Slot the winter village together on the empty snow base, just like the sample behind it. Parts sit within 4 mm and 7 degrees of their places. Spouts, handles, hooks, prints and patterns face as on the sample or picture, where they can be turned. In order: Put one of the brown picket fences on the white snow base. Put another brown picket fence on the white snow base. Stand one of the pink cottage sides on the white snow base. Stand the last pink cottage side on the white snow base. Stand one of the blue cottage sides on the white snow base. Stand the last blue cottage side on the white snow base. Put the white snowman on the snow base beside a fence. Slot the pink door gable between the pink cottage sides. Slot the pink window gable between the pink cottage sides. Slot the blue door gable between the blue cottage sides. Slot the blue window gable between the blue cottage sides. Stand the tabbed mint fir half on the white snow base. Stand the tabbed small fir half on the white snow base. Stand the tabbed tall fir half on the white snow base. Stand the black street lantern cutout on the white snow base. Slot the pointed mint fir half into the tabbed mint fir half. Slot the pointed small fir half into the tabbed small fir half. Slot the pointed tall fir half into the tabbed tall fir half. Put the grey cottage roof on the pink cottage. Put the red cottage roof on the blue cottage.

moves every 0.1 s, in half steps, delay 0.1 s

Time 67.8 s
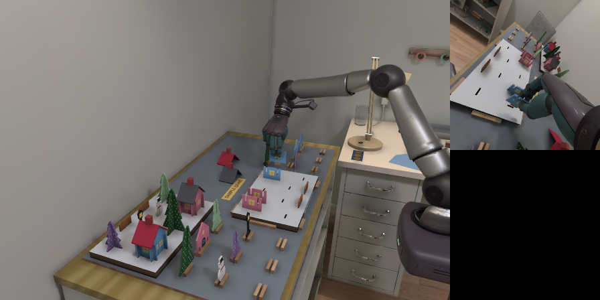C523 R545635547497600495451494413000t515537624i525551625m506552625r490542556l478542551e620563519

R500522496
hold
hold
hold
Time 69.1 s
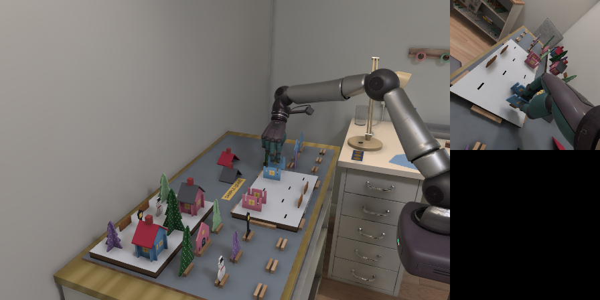C523 R544639547497600494459494409000t515537624i524551625m506551625r490543556l478542551e618567521

R498508496504510506500
R498510496
R500512496e500492492
R500514498
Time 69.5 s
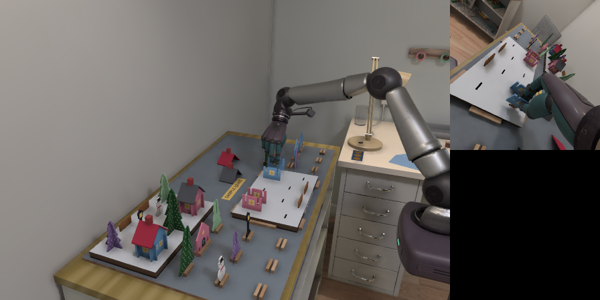C523 R544641547495600496456494410000t515537624i523551625m506551625r490543556l478542551e619566521

R502514498
R502510498
R502506498
hold
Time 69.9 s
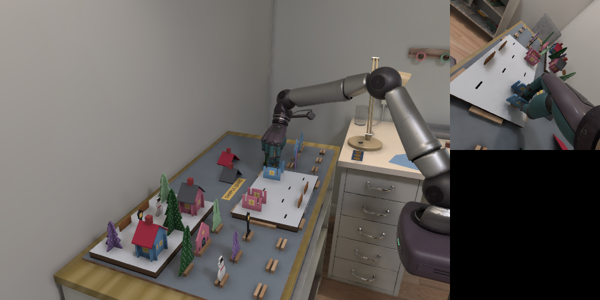C523 R544643547494600496455494411000t515537624i523551625m506551625r490543556l478542551e619565520

hold
hold
hold
R502508500
R502514498
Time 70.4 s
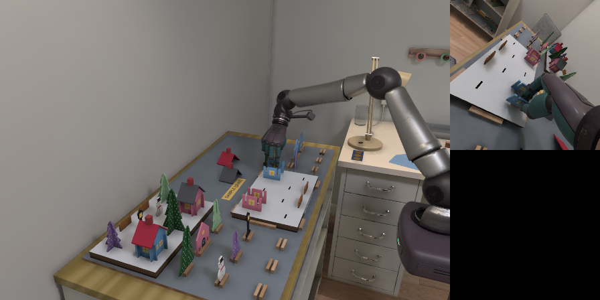C523 R544643547494600496455494411000t515537624i523551625m506551625r490543556l478542551e618565520

R502522498
R502524498
R500520500
hold
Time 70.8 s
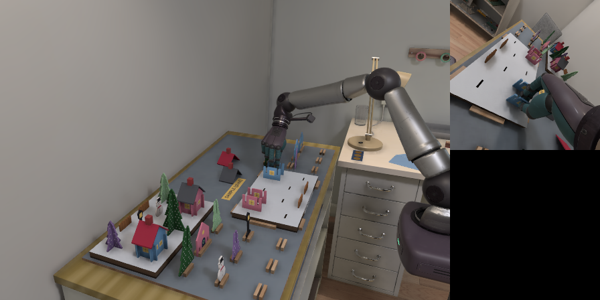C523 R544645546494600496455494411000t515537624i523551625m506551625r490543556l478542551e618566521

hold
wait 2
R502506500t501512496i498493497m500495497
R502502500t500504499i499498499m500498499
R502500500t500499500i500501500m500501500
